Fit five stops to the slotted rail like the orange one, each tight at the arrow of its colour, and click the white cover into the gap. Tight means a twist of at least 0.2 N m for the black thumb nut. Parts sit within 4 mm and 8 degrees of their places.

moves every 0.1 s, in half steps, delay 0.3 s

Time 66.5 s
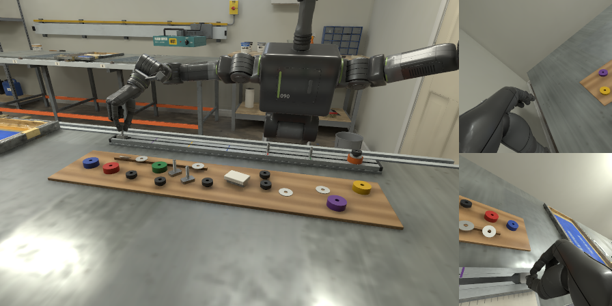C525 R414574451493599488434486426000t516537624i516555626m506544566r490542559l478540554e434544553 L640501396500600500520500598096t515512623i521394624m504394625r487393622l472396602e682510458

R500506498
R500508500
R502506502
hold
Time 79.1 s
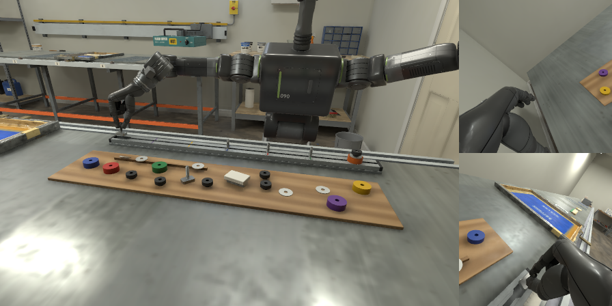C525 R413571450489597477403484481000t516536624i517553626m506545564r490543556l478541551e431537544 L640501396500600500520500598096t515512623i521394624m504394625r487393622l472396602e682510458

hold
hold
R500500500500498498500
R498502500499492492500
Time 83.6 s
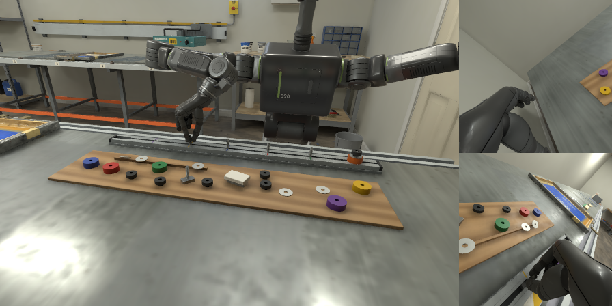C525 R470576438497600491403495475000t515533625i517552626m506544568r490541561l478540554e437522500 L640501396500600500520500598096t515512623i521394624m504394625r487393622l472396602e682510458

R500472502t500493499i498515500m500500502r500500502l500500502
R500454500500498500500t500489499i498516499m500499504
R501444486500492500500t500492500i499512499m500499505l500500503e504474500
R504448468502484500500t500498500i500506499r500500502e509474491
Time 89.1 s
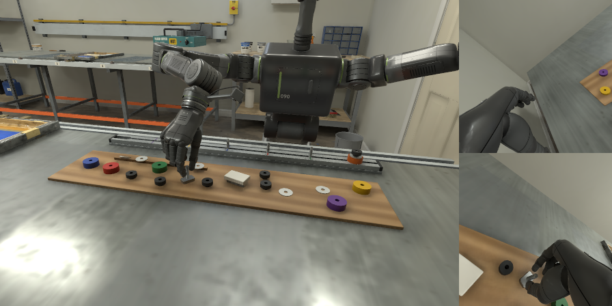C525 R476576388500600500456500410009t515530625i515564625m506544574r491540565l478539559e448523481 L640501396500600500520500598096t515512623i521394624m504394625r487393622l472396602e682510458

R500476502500484500500t500498500e498488506
R498494502500486500500e496502504
hold
hold
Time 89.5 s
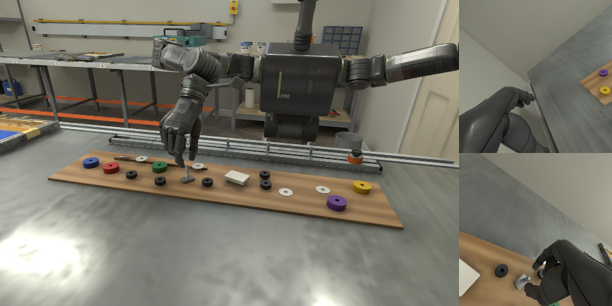C525 R476568389500600500460500408015t515525625i515568625m506544574r491540566l478539559e448519482 L640501396499600500520500598096t515512623i521394624m504394625r487393622l472396602e682510458

hold
R500514504t500504500i500498500
R500532506t500506500i500496500
R498540504t500506500i500496500
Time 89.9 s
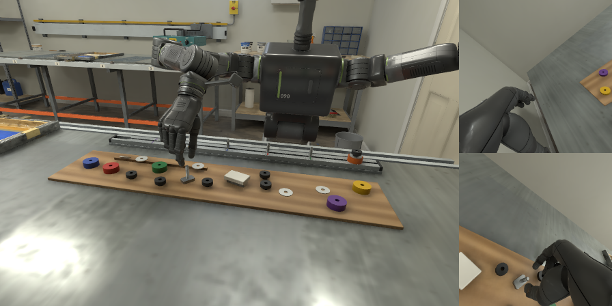C525 R476568388500600500464500407016t515525625i515569625m506544574r491540566l478539559e447519482 L640501396500600500520500598096t515512623i521394624m504394625r487393622l472396602e682510458

R498530502t500505500i500495500
R498518502t500505500i500495500
Rt500505500i500495500
Rt500505500i501495500
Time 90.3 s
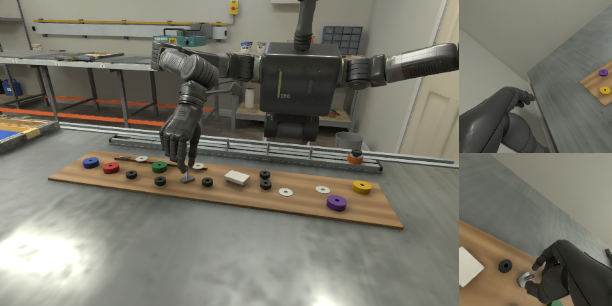C525 R476575389500600500464500407008t515531625i515565625m506544574r491540566l478539559e447522482 L640501396500600500520500598096t515512623i521394624m504394625r487393622l472396602e682510458

Rt500505500i501495500
Rt500505500i501495500
Rt499505500i500495500
Rt500503499i500497499
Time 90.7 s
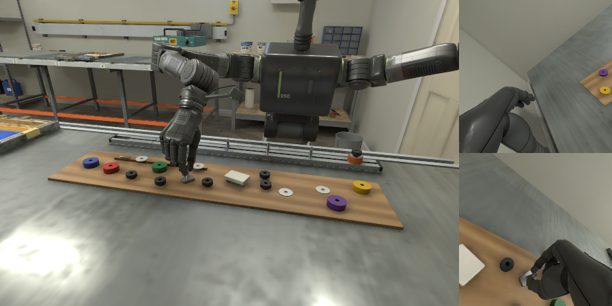C525 R476576389500600500464500407000t515537625i516558626m506544574r491540566l478539559e447523482 L640501396500600500520500598096t515512623i521394624m504394625r487393622l472396602e682510459

Rt501507497i501493497m500500498r499501499l501500499
Rt501509496i501492496m500500497r500500497l501500497
Rm500500497
Rt501510497i502491497m500500497r500500497
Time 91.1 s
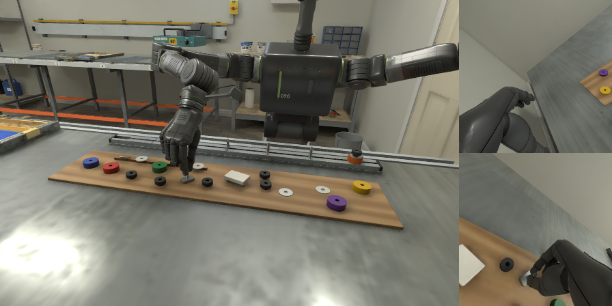C525 R476576389500600500464500407000t515538625i516557626m506544574r490540565l479539559e447523482 L640501396500600500520500598096t515512623i521394624m504394625r487393622l472396602e682510458

Rm500500497r500500497l501500498
Rm500500497l501501498
Rt500505499i500495499m500500499r500500499l500500499
Rt500499500i499500500m500500502r500500502l500500501
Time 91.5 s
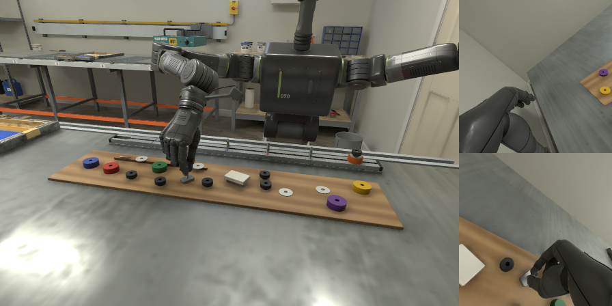C525 R476576389500600500464500407000t515539624i517556625m506544570r490540562l479539556e447523482 L640501396500600500520500598096t515512623i521394624m504394625r487393622l472396602e682510458

Ri499501500r500500502
Rt501498499i500502499
Rt500498499i500502499
Rt500497500i500503500
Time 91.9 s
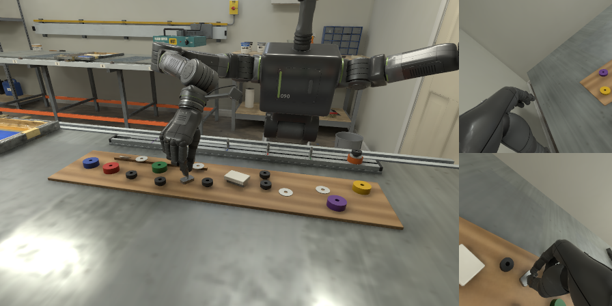C525 R476576389500600500464500407000t515537625i516558626m506544570r491540562l479539556e447523482 L640501396500600500520500598096t515512623i521394624m504394625r487393622l472396602e682510458

Rt500494500i499506500m500500501r500500501l500500502
Ri499504500m500500502r500500502
Rt500496500i499503500
Rm500500502r500500502l500500502
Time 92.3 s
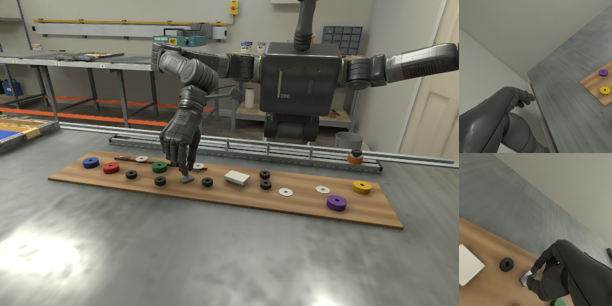C525 R476576389500600500464500407003t515534624i516561625m506544571r491540563l479539557e447523482 L640501396500600500520500598096t515512623i521394624m504394625r487393622l472396602e682510458

hold
hold
R500478502t500494500i500505500
R500460502r499500501
R500454502
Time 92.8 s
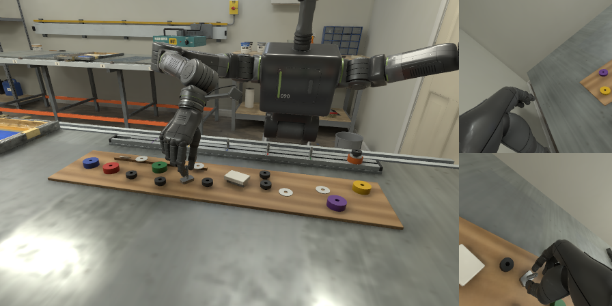C525 R476576389500600500464500407008t515530624i515564625m507544574r491540565l479539559e447523482 L640501396500600500520500598096t515512623i521394624m504394625r487393622l472396602e682510458

R500466504
R500480502
hold
hold
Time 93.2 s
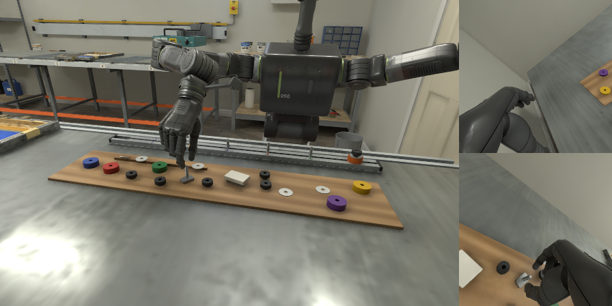C525 R476569389500600500464500407016t515525624i515568625m507544574r490540566l479539560e447520483 L640501396500600500520500598096t515512623i521394624m504394625r487393622l472396602e682510459

hold
R498516502t500502500i500499500
R496534502t500504500i500497500
R496540502t500504500
R498530500t500504500i500496500
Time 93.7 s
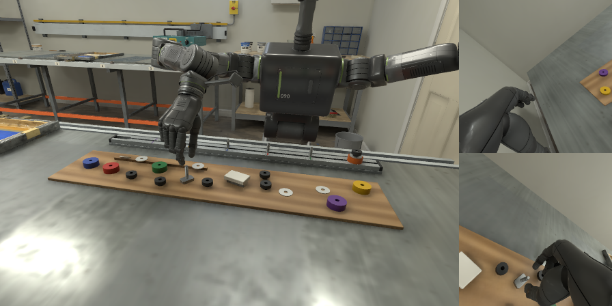C525 R476568389500600500464500407016t515525624i515568625m507544574r490540566l479539560e447520483 L640501396500600500520500598096t515512623i521394624m504394625r487393622l472396602e682510458

R500516502t500503500i500496500
Rt500503500i500496500
Rt500503500i500496500
R498498502t500503500i500496500
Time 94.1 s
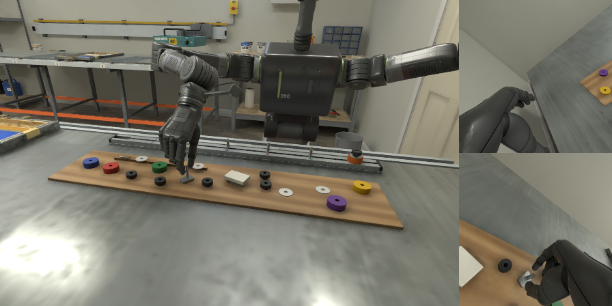C525 R475575389500600500464500407010t515529624i515565625m507544574r490540566l479539560e447523482 L640501396500600500520500598096t515512623i521394624m504394625r487393622l472396602e682510458

Rt500503500i501496500
Rt500503500i501496500
Rt500503500i501496500
Rt500503500i500496500
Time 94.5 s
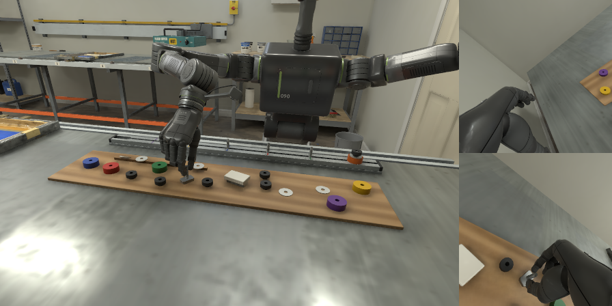C525 R475576389500600500464500407004t515533624i516560625m507544574r490540566l479539560e446523482 L640501396500600500520500598096t515512623i521394624m504394625r487393622l472396602e682510458

Rt500504500i500496500
Rt500502500i499500500
Rt500503499i501496498r500501499l500500499
Rt500505498i501494497m500500497r500500497l500500497
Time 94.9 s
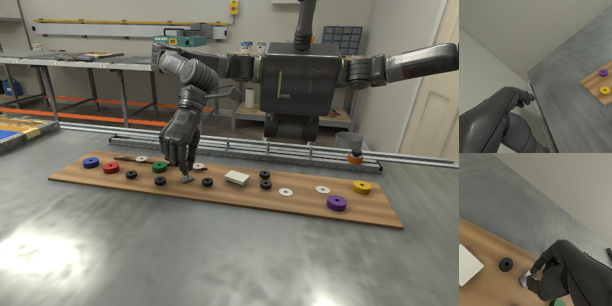C525 R475576389500600500464500407000t515536624i516556626m507544574r490540566l479539560e446523482 L640501396500600500520500598096t515512623i521394624m504394625r487393622l472396602e682510458

Rt500506498i501492498
Rt500508498i501492498m500500497r500500497
Rt501508498m500500497r500500497l501501498
Ri501492497m500500497l501501498
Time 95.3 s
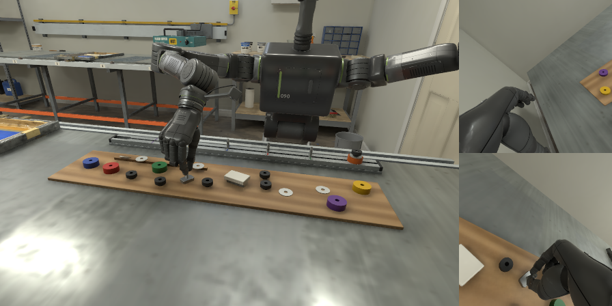C525 R475576389500600500464500407000t515536624i516555625m507544572r490540564l478539558e446523482 L640501396500600500520500598096t515512623i521394624m504394625r487393622l472396602e682510458

Rt501509497m500500497r500500497l501501498
Rm500500497r500501497l500501498
Ri501492497m500500497l500500498
Rm500500497r500501497l500500498
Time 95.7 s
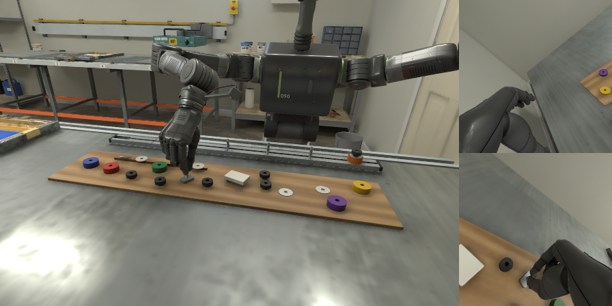C525 R475576389500600500464500407000t515537624i516554625m507544568r490540561l479540555e446523482 L640501396500600500520500598096t515512623i521394624m504394625r487393622l472396602e682510458

R500494502t501509497i501491497m500500497l500501498
R500476502t501510497r500501498l500501498
R500452502m500501498r500501499
R498436502i502490496r500501499
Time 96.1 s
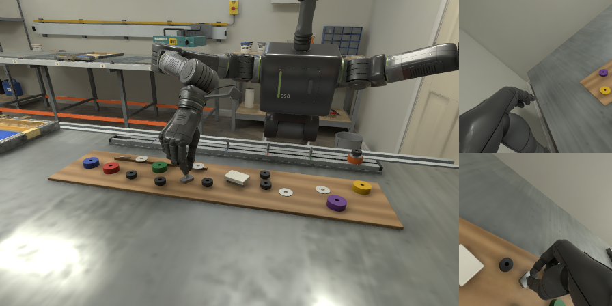C525 R475576389500600500464500407000t515537624i516554625m507544565r490541558l478541553e446523482 L640501396500600500520500598096t515512623i521394624m504394625r487393622l472396602e682510458

R496434506500502500500r500502499
R481438519498508498500
R465448539496516498500
R442468561494526496500e466490559
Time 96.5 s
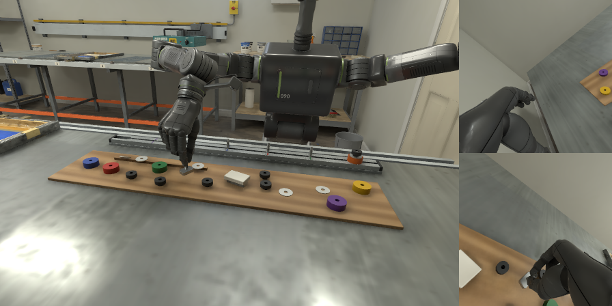C525 R475567389500600500464500407000t515537624i516554625m507545563r490542556l478542551e447519483 L640501396500600500520500598096t515512623i521394624m504394625r487393622l472396602e682510459

R426486576494532496500
R418496583492536497500
R420498582492536497500
R420500582492536499500
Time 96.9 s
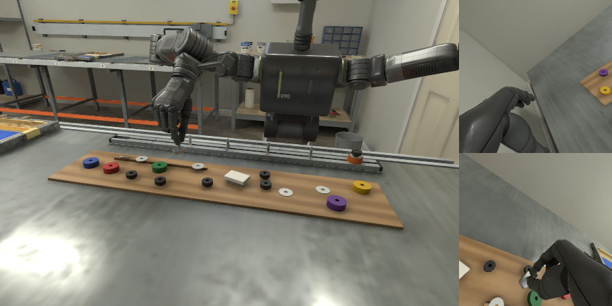C525 R467558397501600496452497412000t515537624i517554625m507545563r490543556l478542551e441517494 L640502396499600500520500598096t515512623i521394624m504394625r487393622l472396602e682510458

R420498582492534499500
R420498582492536499500
R422498582492536499500t502511497
R424498582492536501500
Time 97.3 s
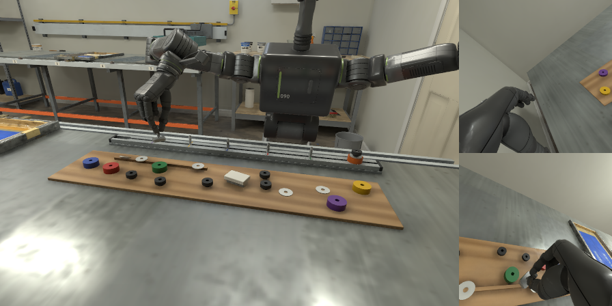C525 R452558412502600491434494426000t515537624i517554625m507545563r490543556l478542551e435521507 L640501396500600500520500598096t515512623i521394624m504394625r487393622l472396602e682510458

R422498582492536501500
R422498582492536503500
R424500580492534503500
R426504578492534503500
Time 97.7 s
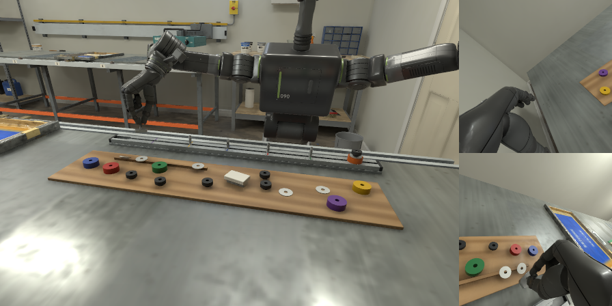C525 R434558430499599483415490448000t515537624i517554625m507545563r490543556l478542551e431528528 L640501396500600500520500598096t515512623i521394624m504394625r487393622l472396602e682510458

R433514571492532503500
R456534548496520502500
R478554526498510502500
R495554508
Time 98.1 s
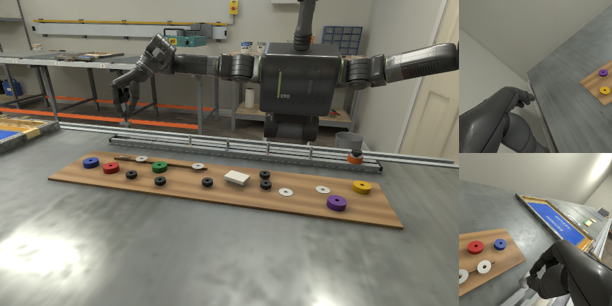C525 R418559446493597478405486471000t515537624i517554625m507545563r490543556l478542551e431534541 L640501396500600500520500598096t515512623i521394624m504394625r487393622l472396602e682510458

R500542504
R502520502
hold
hold
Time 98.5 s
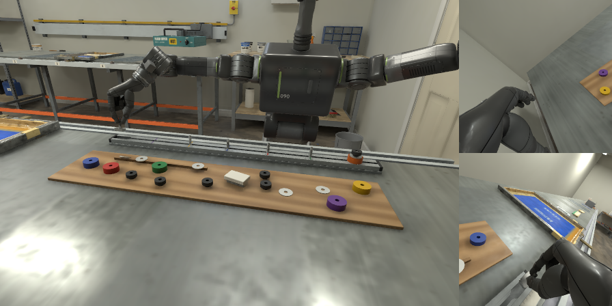C525 R413569450490597477404485478000t515538624i517554625m507545563r490543556l478542551e432536546 L640501396500600500520500598096t515512623i521394624m504394625r487393622l472396602e682510458

hold
R500498500
R500500500500502496500
R502504500500502494500
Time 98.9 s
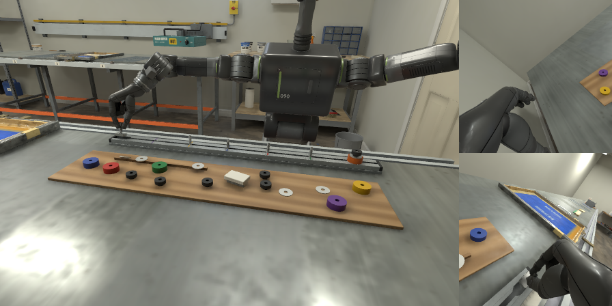C525 R413571450490597477404485478000t515537624i517554625m507545563r490543556l478542551e432537546 L640501396500600500520500598096t515512623i521394624m504394625r487393622l472396602e682510458

R502506502
R502506504498500498500
R501504508
R503500508502500500500t503510496i501491497
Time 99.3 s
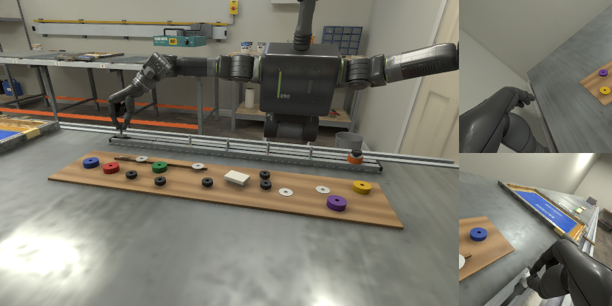C525 R413572450493597477403488478000t515538624i517554625m507545563r490543556l478542551e432536546 L640501396500600500520500598096t515512623i521394624m504394625r487393622l472396602e682510458

R502498502514500499500
R502498494524500500500
R501500488530502500500
R501502488530502500500
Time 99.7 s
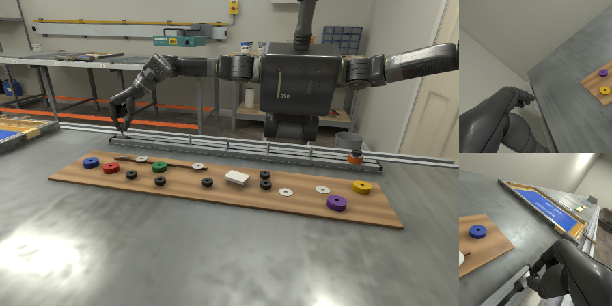C525 R414573451493598480403489478000t516538624i516555626m507545563r490543556l478542551e432536545 L640501396500600500520500598096t515512623i521394624m504394625r487393622l472396602e682510458

R501504492518500501500
R502508496506500502500
R500510500
R500508500
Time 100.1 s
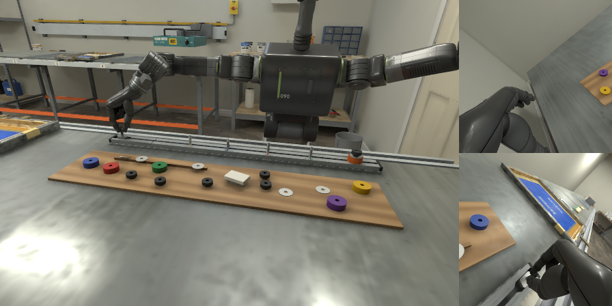C525 R414574449493600498403493477000t516538624i516555626m507545563r490543556l478542551e430533535 L640502396500600500520500598096t515512623i521394624m504394625r487393622l472396602e682510458

R500504502
hold
hold
Rt501509497i502489496
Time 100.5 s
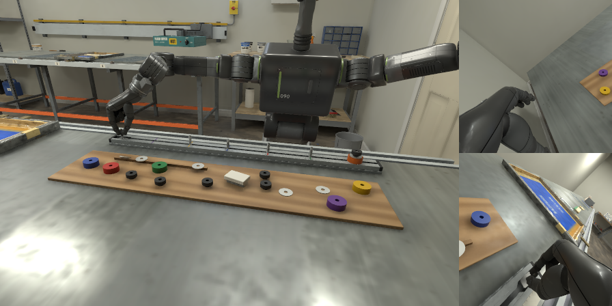C525 R414576449493600498403492477000t516538624i516555626m507545563r490543556l478542551e430533535 L640501396500600500520500598096t515512623i521394624m504394625r487393622l472396602e682510458

hold
R506500500
R518500499
R530498496
R536498495
R544498493
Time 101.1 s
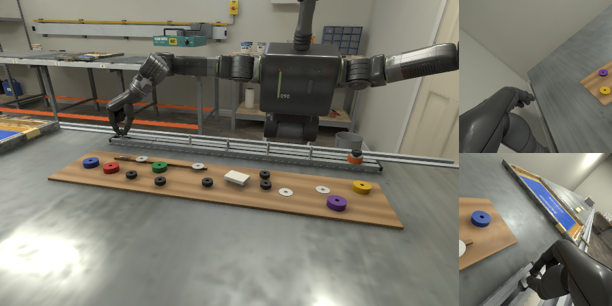C525 R415576449493600498403492477000t516538624i517555626m507545563r490543556l478542551e430533534 L640501396500600500520500598096t515512623i521394624m504394625r487393622l472396602e682510458

R559498489500500496500
R573498486500500494500
R583498484500500494500
R577498486500500494500
